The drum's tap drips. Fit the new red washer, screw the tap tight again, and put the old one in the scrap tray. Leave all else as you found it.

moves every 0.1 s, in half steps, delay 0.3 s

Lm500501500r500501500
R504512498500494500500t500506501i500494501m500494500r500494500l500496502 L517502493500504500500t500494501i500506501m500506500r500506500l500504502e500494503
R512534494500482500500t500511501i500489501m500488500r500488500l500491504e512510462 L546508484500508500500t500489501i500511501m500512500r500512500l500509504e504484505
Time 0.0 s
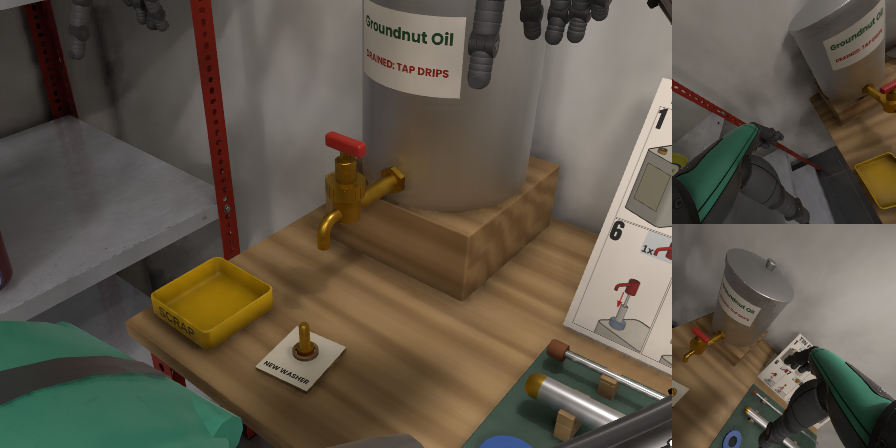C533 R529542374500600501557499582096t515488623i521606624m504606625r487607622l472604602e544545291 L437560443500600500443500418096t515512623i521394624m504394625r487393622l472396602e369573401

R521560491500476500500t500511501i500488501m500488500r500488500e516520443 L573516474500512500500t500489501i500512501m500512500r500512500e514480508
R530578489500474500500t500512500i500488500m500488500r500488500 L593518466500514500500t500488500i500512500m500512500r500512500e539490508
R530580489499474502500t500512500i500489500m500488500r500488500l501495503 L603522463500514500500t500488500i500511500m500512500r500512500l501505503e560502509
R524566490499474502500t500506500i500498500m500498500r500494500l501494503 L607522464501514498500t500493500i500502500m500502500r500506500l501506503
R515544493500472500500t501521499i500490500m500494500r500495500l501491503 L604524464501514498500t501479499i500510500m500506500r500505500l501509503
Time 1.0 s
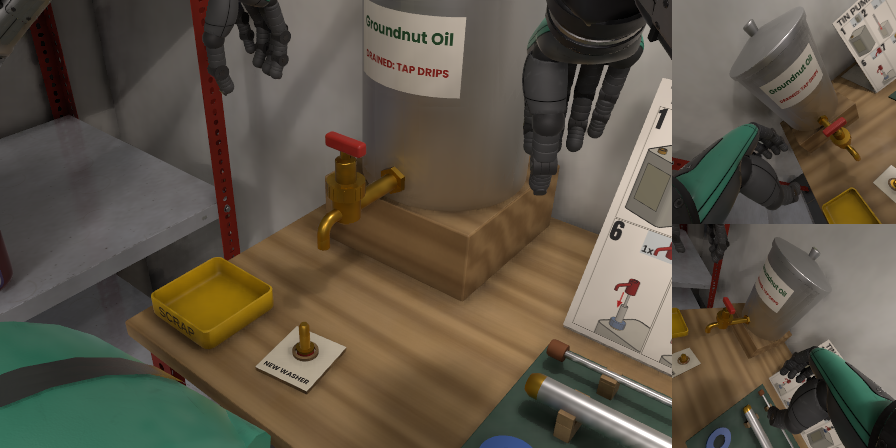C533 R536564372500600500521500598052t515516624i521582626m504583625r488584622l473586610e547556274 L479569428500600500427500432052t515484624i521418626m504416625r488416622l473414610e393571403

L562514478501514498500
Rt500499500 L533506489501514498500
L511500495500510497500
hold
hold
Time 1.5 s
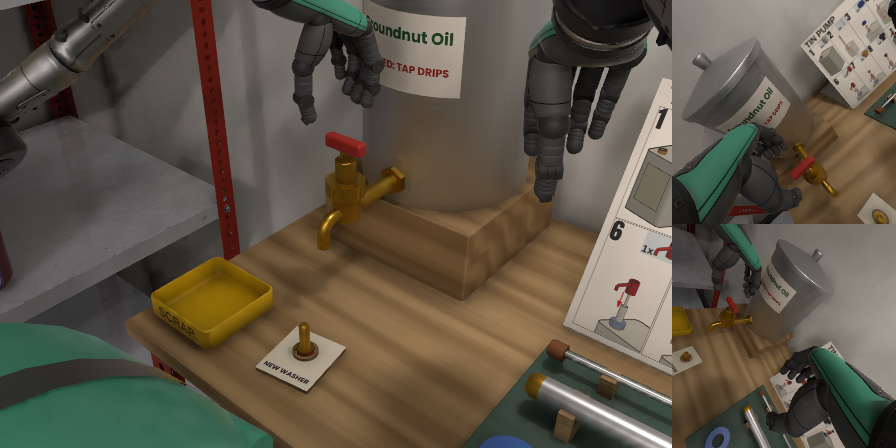C533 R537564371500600500521500598058t515511624i521584626m504584625r488584622l473586609e547556274 L498574421499600500419499441058t514489624i521416626m504416625r488416622l473414609e407570400

R500500500
L500500500
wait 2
L500504500
L502528497
L502556494
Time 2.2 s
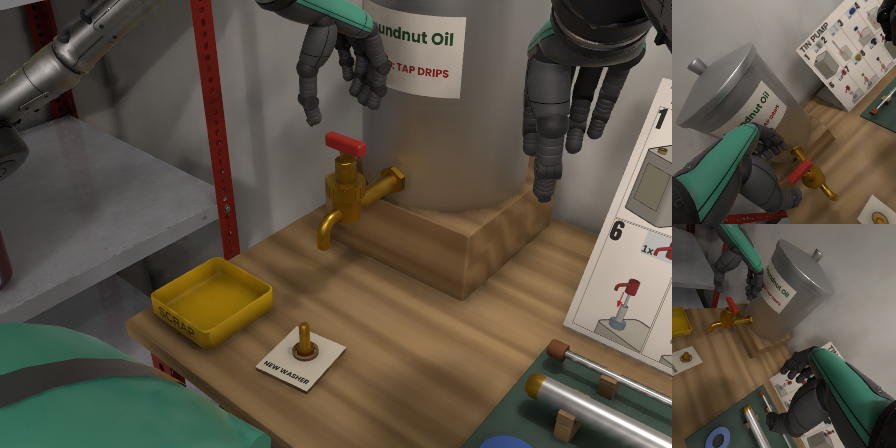C533 R536564372500600500521500598058t515510624i521584626m504584625r488584622l473586609e547556274 L499574421500600500418500443058t514489624i521416626m504416625r488416622l473414609e407570400

L502582494
L503594495t501497500i500502500m500503500r500503500l500504500e474542491
L502580497t501495500i500505500m500505500r500505500l500506500
L500554497t500495500m500505500r500505500l500506500
L500526497t500495500i500505500m500505500r500505500l500506500
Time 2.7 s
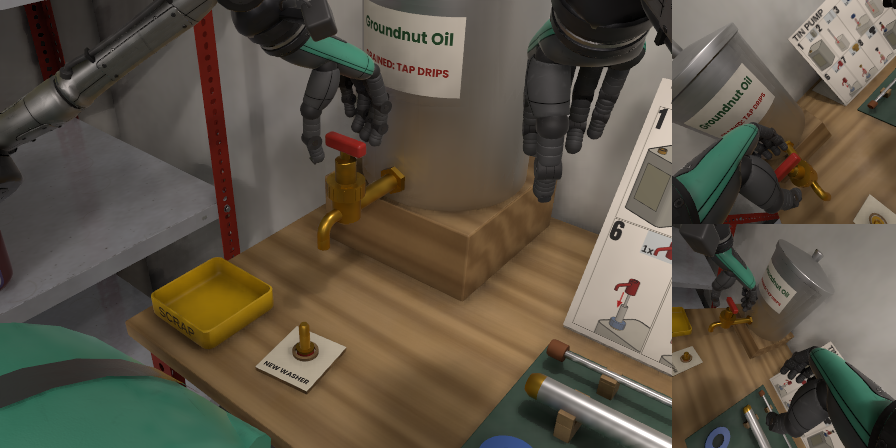C533 R536564372500600500521500598058t515510624i521584626m504584625r488584622l473586609e547556274 L499590419500600500418500443057t515489624i521417626m504417625r488416622l473415609e403579398

L500508500t500496500i500505500m500505500r500505500l500506500
L500500500t500496500i500506500m500505500r500505500l500506500
Lt500497500i500506500m500505500r500505500l500505500
Lt500496500i500506500m500501500r500505500l500505500
Lt500496500i500501500r500505500l500505500
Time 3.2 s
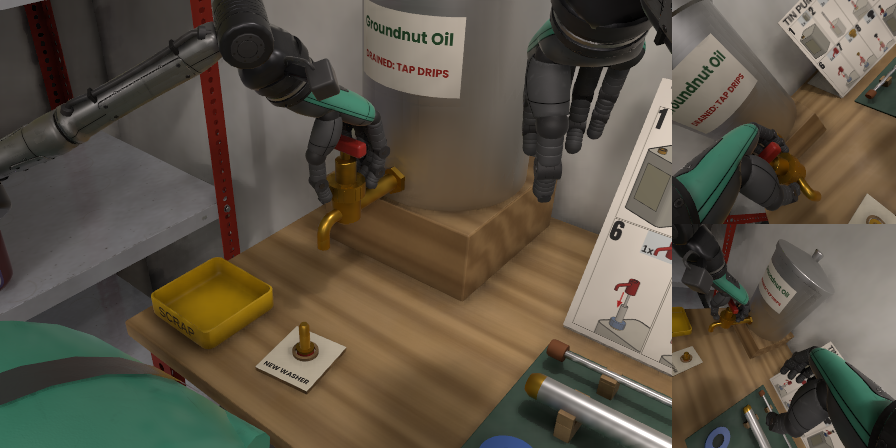C533 R536564372500600500521500598058t515510624i521584626m504584625r488584622l473586609e547556274 L499597419500600500418500443042t515482624i521425626m504425625r488424622l473425609e401582397

Lt500494499i500505499m500503499r500505500l500503500
Lt502478495i499514497m500508498
L500500500500498500500t503470491i499519495m500511497
L500498500500486500500
L500498500500474500500t503468490i499520495m501512497r500502500l500501500
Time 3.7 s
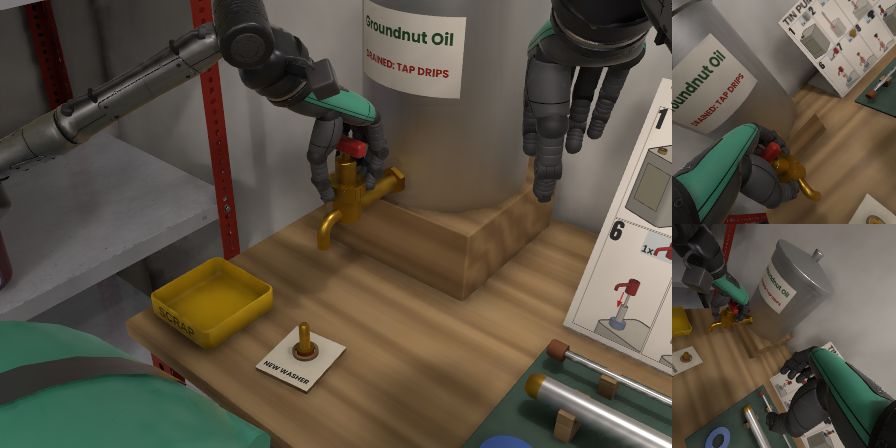C533 R536564372500600500521500598058t515510624i521584626m504584625r488584622l473586609e547556274 L499597419500600500418500443038t515479624i521427626m504426625r488432622l473431609e401582397

L500498503502466501500t505465487i499522493m501513496
L500498503502464501500t508461484i499524492m501515495
L498498503500464500500t511459483i498524492l500501500
L497498505500464500500t512459483m500516495r500506498
L495498507502464501500t507461484r501507498
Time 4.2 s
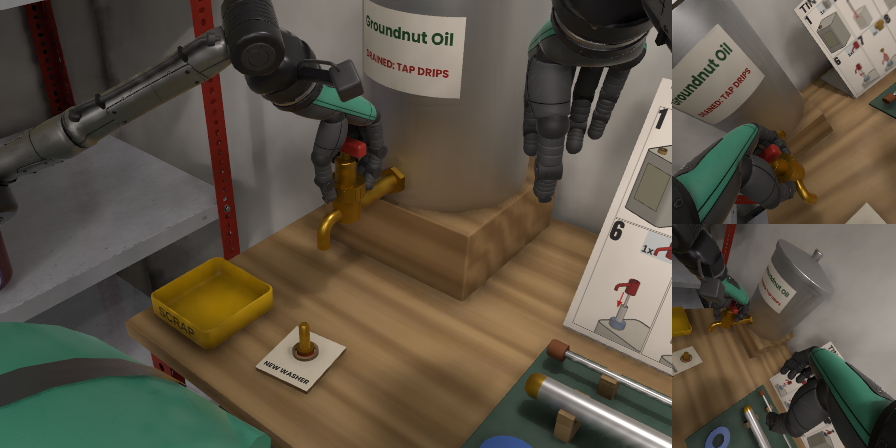C533 R537564371500600500521500598058t515510624i521584626m504584625r488584622l473586609e547556274 L500597419500600500432500426035t510478624i523430625m505426626r488434622l472432609e404582396

L495498507502464501500
L494498505500464500500
L494500505500464500500
L494500505499464502500
L495500504499464502500e520480500
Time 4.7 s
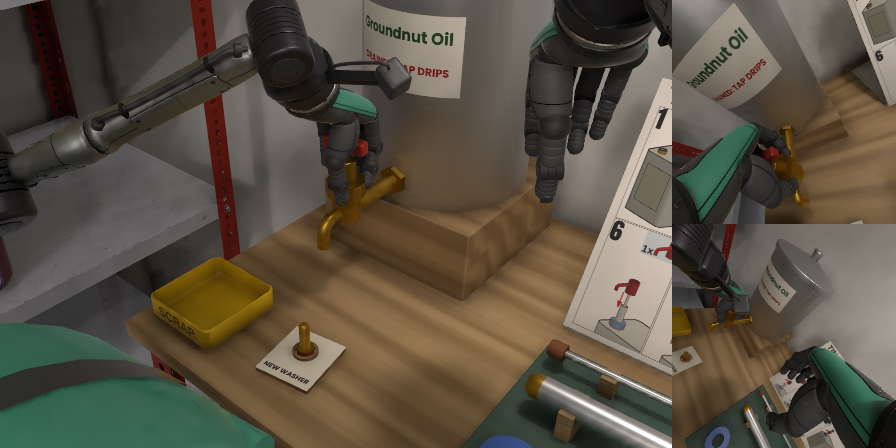C533 R537564371500600500521500598058t515510624i521584626m504584625r488584622l473586609e547556274 L501597419501600500458500409033t516476624i523431625m504426626r488435622l472433609e410582394

L494500501502470501500t501461483r500501500e514472505
L494498501502476501500t499470490i498518495m500512497e510474507
L494498501499480502500t499490498i499506499m500504499e507480505
L494500501499486502500t500501500i501500500m501500500r500500499l500499500
L496500499500492500500t499501500i500499500m501499500r500499500l500498500
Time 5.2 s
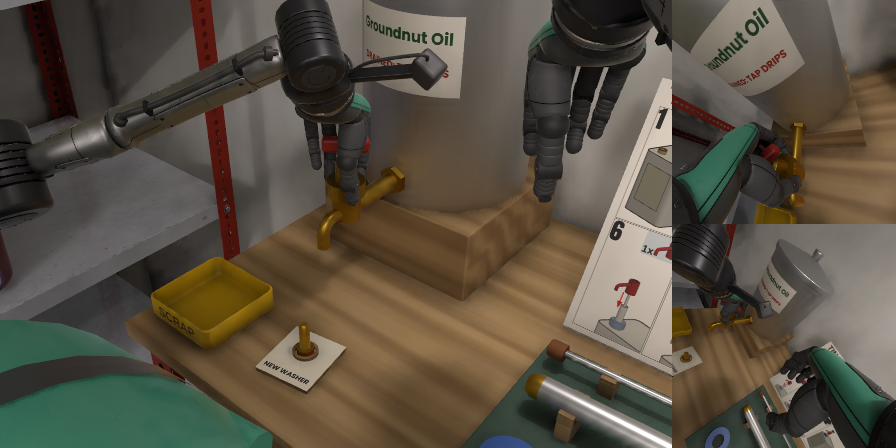C533 R537564372500600500521500598058t515510624i521584626m504584625r488584622l473586609e547555274 L500597420500600500484500401032t521475624i522430625m504427625r488437621l472433609e415577394

L496496499t499502500i500499500m500498500r500498500l500497500e498492503
L496482499t499502500i499499500m500498500r500497500l500497500e497476510
L498464499t498506500i500496500m500495500r500492500l500493500e498460513
L498440499t496512499i499489499m500490499r500484500l500486500e503450512
L500422500t495511500i499489499r500484501l501488500e507440510
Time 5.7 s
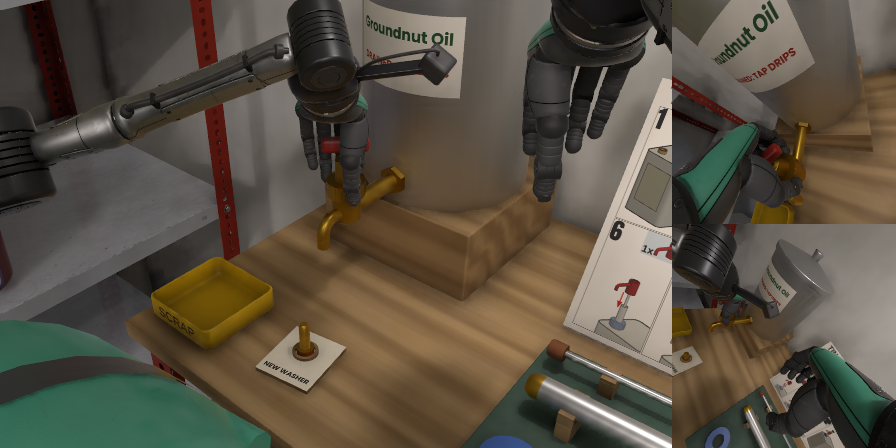C533 R536564372500600500521500598058t515510624i521584626m504584625r488584622l473586609e547555274 L500596420500600500491500400039t521479624i522426626m504424626r488435621l472430609e415573395

L501428498t496507500i499494499m500496499e506442509
L501444498500508500500t498502500i500499500r500495500l500496500e500458507
L500470500500540500500m500501500e474484516
L499488502500574500500t499499500
L496498502500590500500
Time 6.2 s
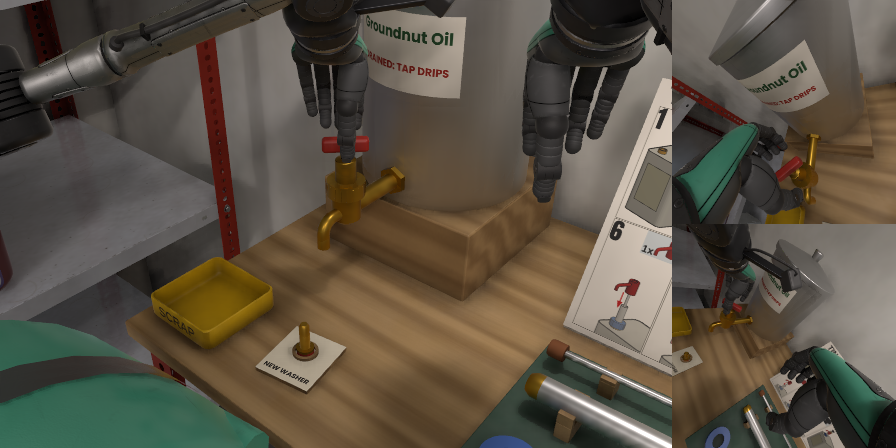C533 R536564371500600500521500598058t515510624i521584626m504584625r488584622l473586609e547556274 L500579420500600500489500401060t516491624i521416625m504415625r488417622l473416609e416560398

L497498500500594500500
L498500499500596500500
L500500500498596499500
L500500500500596497500
L500500500500594497500
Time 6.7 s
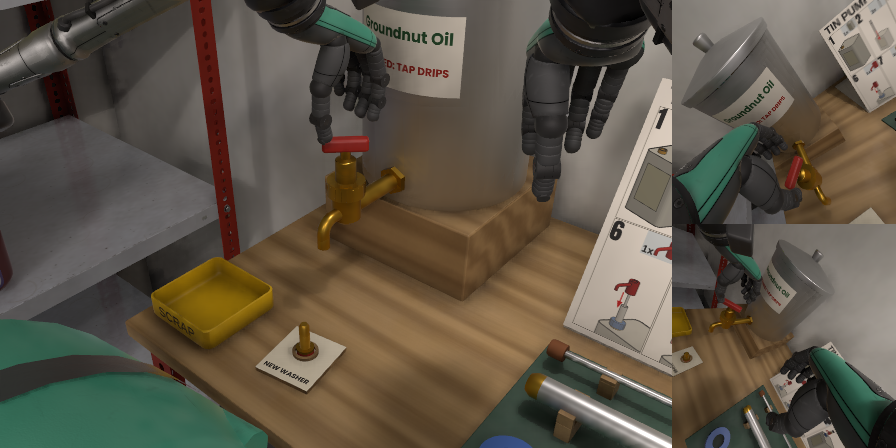C533 R536564372500600500521500598058t515510624i521584626m504584625r488584622l473586609e547556274 L500578420499600500423499437059t515490624i521416625m504416625r488416622l472414609e403563402

L499500502500594497500
L500500500498596499500
L500500500500594500500
L501500498501588498500
L501498498500556497500
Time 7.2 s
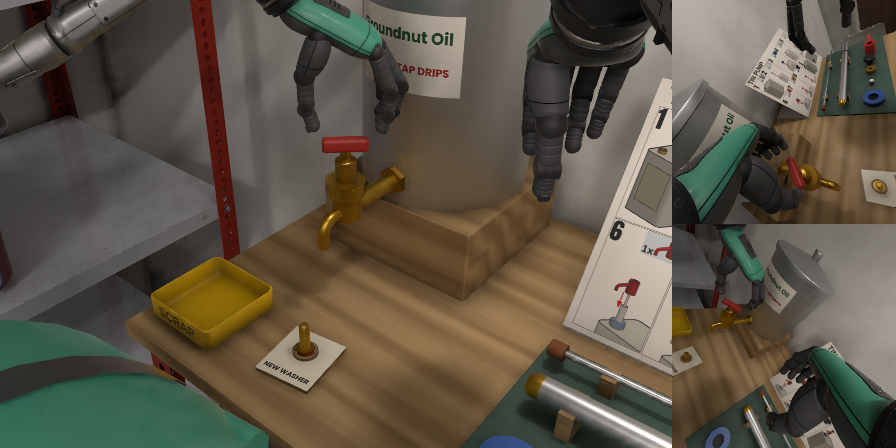C533 R536564372500600500521500598058t515510624i521584626m504584625r488584622l473586609e547556274 L500578420499600500402499519058t515490624i521416625m504416625r488416622l472414609e405563402

hold
hold
hold
hold
hold
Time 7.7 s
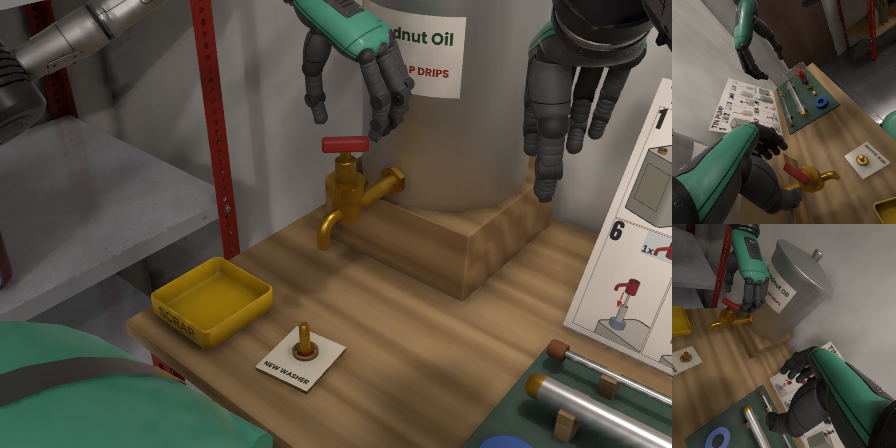C533 R537564372500600500521500598058t515510624i521584626m504584625r488584622l473586609e547555274 L500578420500600500418501558058t515490624i521416625m504416625r488416622l472414609e414559399

L513522509
L521540512
L506532492
L486510468e465524514
L485498452e463524513
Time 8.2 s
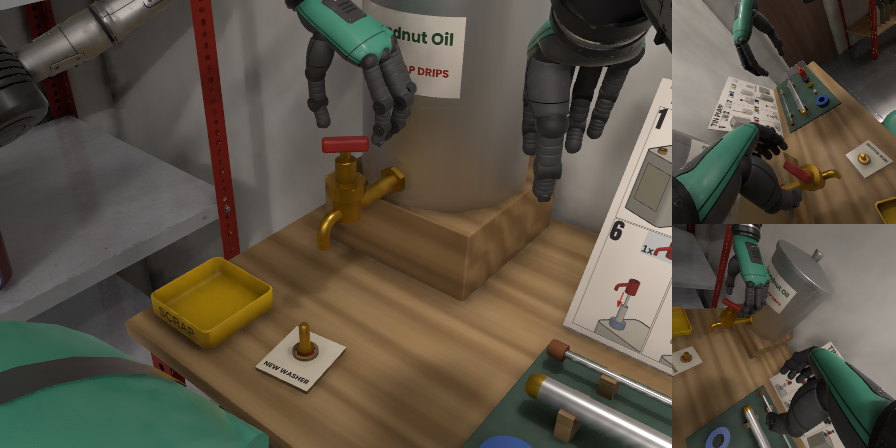C533 R536564371500600500521500598058t515510624i521584626m504584625r488584622l473586609e547556274 L502582421500600500418500557058t515490624i521416625m504416625r488416622l472414609e416559398

L502498445
L531498453500502500500
L550498475t503498500
L555498505t502496500
L547498531t501495500
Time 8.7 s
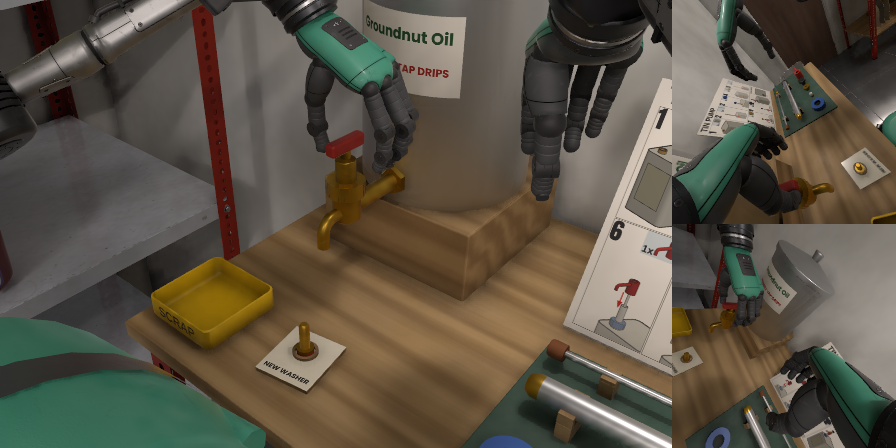C533 R536564372500600500521500598058t515510624i521584626m504584625r488584622l473586609e547555274 L503584411500600500418500558062t514493624i521416625m504416625r488416622l472414609e412564399

L519498548t498494500
L490500555t495497500
L463502545t493501501
L445502525t493505501
L442500495t496508501
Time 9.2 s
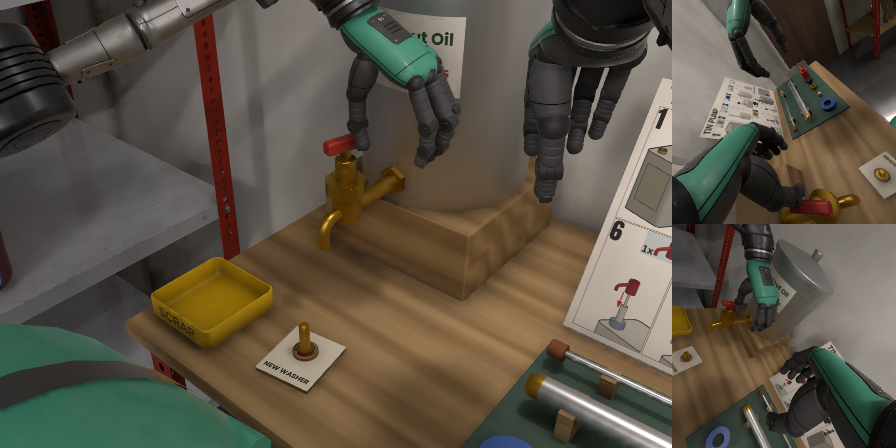C533 R537564371500600500521500598058t515510624i521584626m504584625r488584622l473586609e547555274 L511583416500600500418500558054t520485624i521416625m504416625r488416622l472414609e424557394

L453498466t500507500
L481498447t503506500e461526514
L512498445
L541498460t505501500
L554500482t505498500
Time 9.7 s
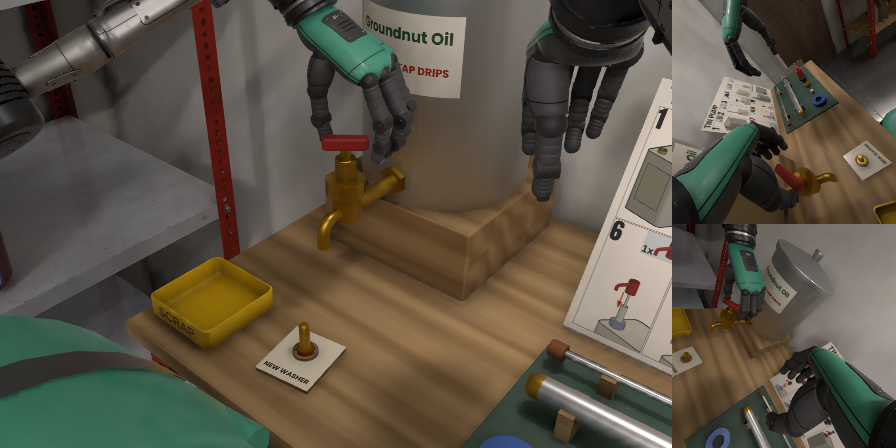C533 R536564372500600500521500598058t515510624i521584626m504584625r488584622l473586609e547555274 L500583415501600501418500558060t510492624i521416625m504416625r488416621l472414609e411563399

L551498515t504495500
L540498541t501492500
L510500554t497492500
L482500556t492496500
L456502540t490501500
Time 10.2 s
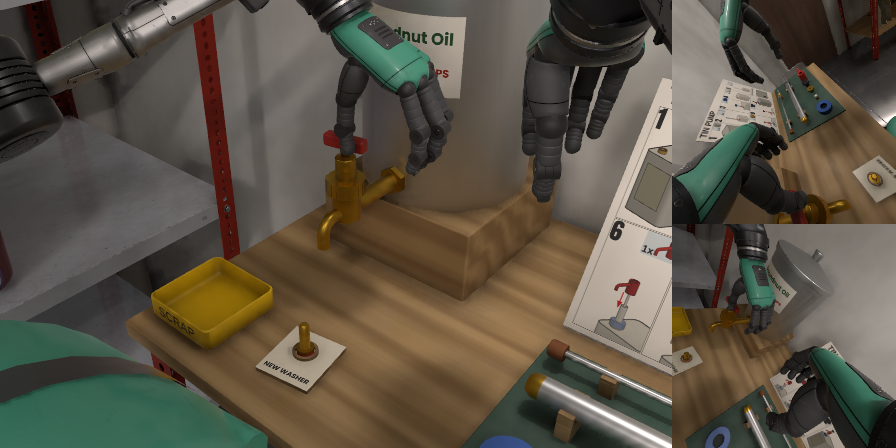C533 R536564371500600500521500598058t515510624i521584626m504584625r488584622l473586609e547555274 L511583413500600500418500558060t524491624i521416625m504416625r488416622l472414609e422558394

L441502517t492506500
L443502486t496509500
L460498459t500508500
L492496445t503506500
L523498447t505503500
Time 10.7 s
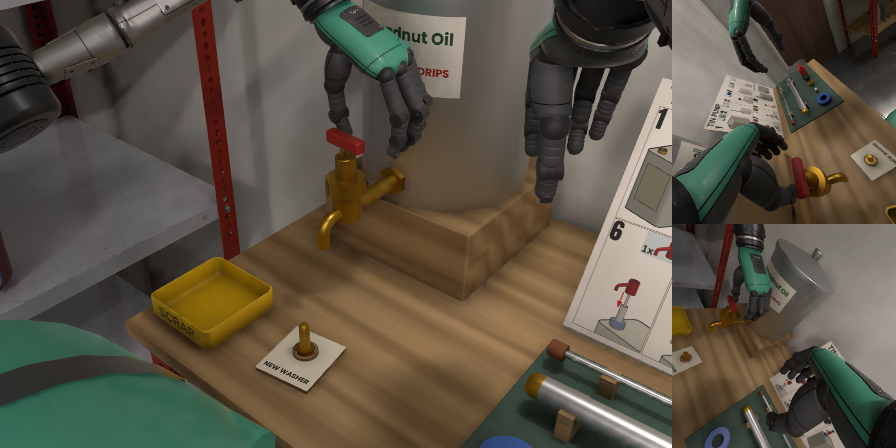C533 R536564372500600500521500598058t515510624i521584626m504584625r488584622l473586609e547555274 L502583419500600500418500558055t510486624i521416625m504416625r488416621l472414609e415561398

L548498468t506500501
L556498494t506497501
L549498525t503494501
L531500547t499492500
L500500554t494492500
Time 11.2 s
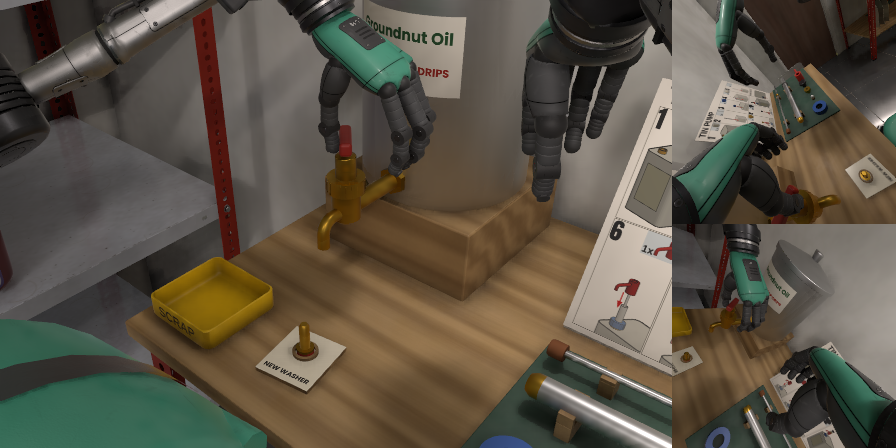C533 R536564372500600500521500598058t515510624i521584626m504584625r488584622l473586609e547555274 L508582410500600500418500558066t517497624i521416625m504416625r488416621l472414609e418562396

L472502553t491497500
L450502535t491502500e457510526
L440502508t494507500
L449500475t497509500
L468498452t501508500
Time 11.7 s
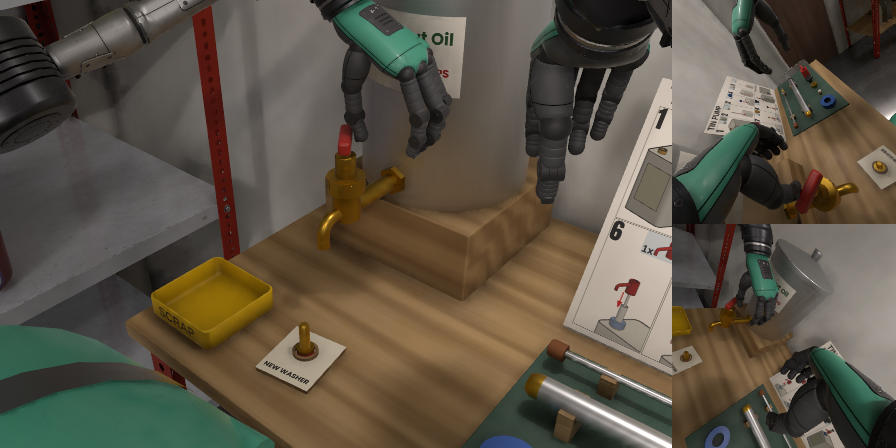C533 R537564371500600500521500598058t515510624i521584626m504584625r488584622l473586609e547555274 L507582420500600500418500558051t514482624i521416625m504416625r488416621l472414609e421556395

L502498445t503505500
L533498454t505502500
L551500477t506499500
L555500505t504495500
L540498526t502493500
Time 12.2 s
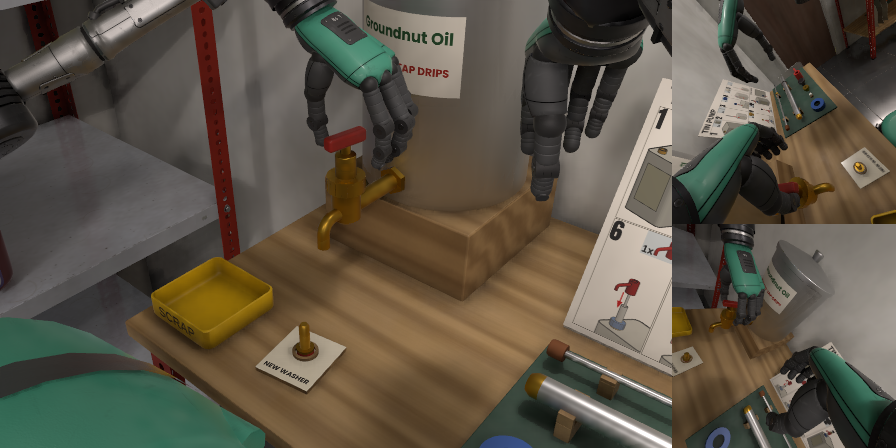C533 R536564372500600500521500598058t515510624i521584626m504584625r488584622l473586609e547555274 L503582410500600500418500558065t512496624i521416625m504416625r488416621l472414609e413563399

L522498538t497492500
L506500536t494494500
L496502529t492498501
L492502519t492501501
L493500510500500500500t493504500
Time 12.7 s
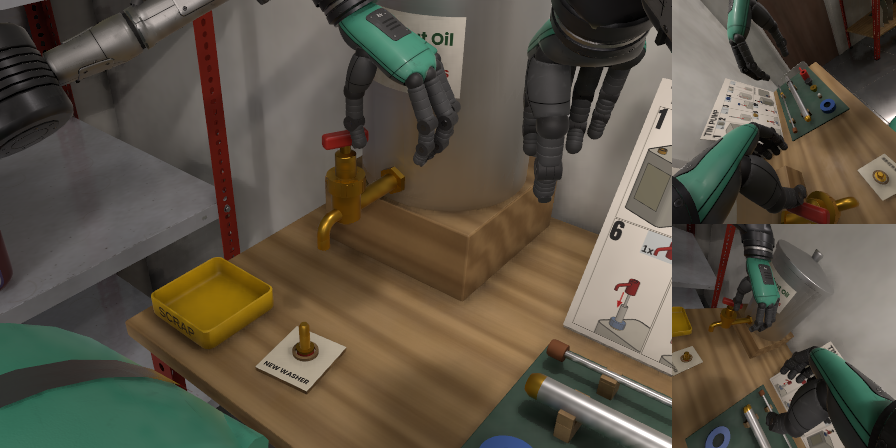C533 R537564371500600500521500598058t515510624i521584626m504584625r488584622l473586609e547555274 L512582415500600500418500558055t520486624i521416625m504416625r488416621l472414609e424556393

L497500505t495506500
Lt497507500
Lt499507500
Lt499507500
Lt500507499
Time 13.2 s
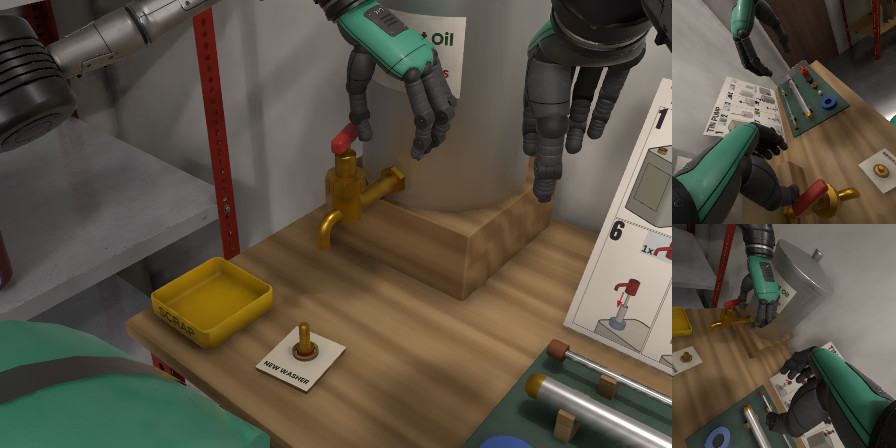C533 R536564371500600500521500598058t515510624i521584626m504584625r488584622l473586609e547555274 L511582417500600500418500558054t513485625i521416625m504416625r488416621l472414609e424555393

Lt501507499
hold
Lt502506500
hold
Lt502505500
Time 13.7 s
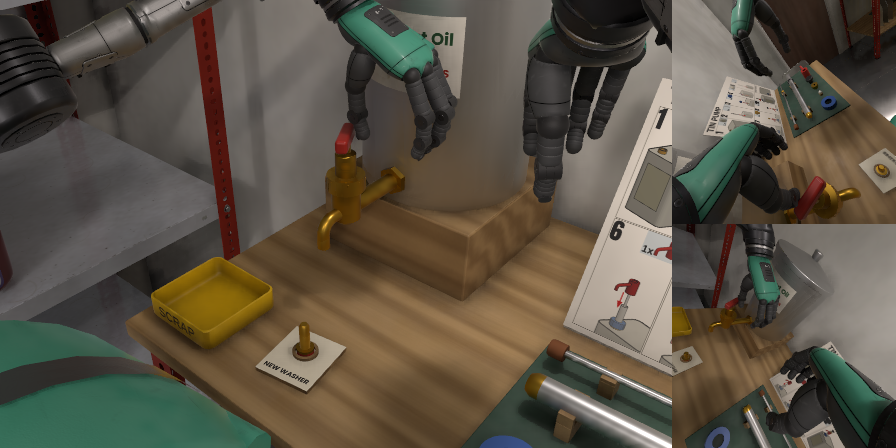C533 R537564371500600500521500598058t515510624i521584626m504584625r488584622l473586609e547555274 L511582417500600500418500558058t513489624i521416625m504416625r488416621l472414609e424555393

Lt503505500
hold
L496492502500496500500t504504500
L496476502500486500500
L485464504500476500500t504503501
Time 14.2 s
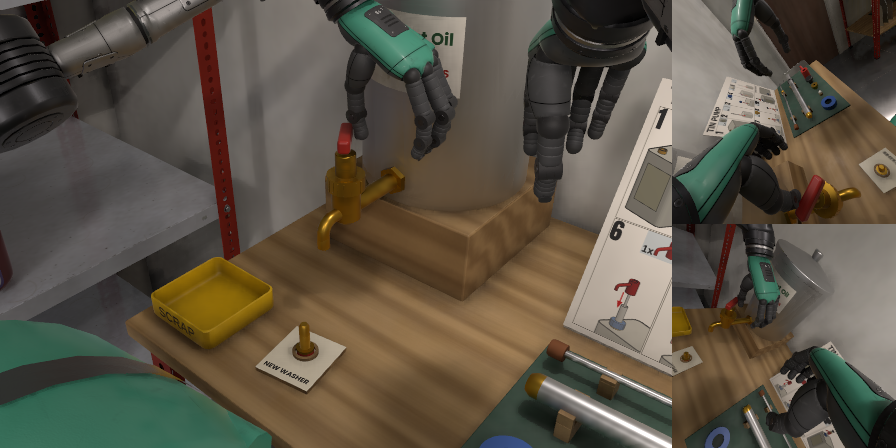C533 R537564372500600500521500598058t515510624i521584626m504584625r488584622l473586609e547555274 L511582417500600500418500558060t513491624i521416625m504416625r488416621l472414609e424555393

L457468509500472500500
L435482512500472500500e418528539
L437494512500474500500t499498500
L457508509500478500500t498496499
L482532502
